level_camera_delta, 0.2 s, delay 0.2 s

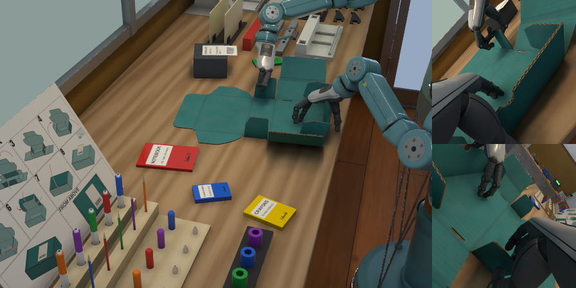R 150 841 1589, -10 99 1, -14 0 -99, 20, tips 17 23 106, 17 72 107, 6 44 75. L 301 863 1422, 1 100 0, 90 -1 -43, 96, tips 15 7 124, 21 -105 124, 4 -111 124. Base. Camera 879, 0 55 84, 100 -1 0

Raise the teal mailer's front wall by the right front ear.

R499501500500500500500t500500500i500500500m500500500 L504512497497500494487t500499499i501499500m499525504 B500500500
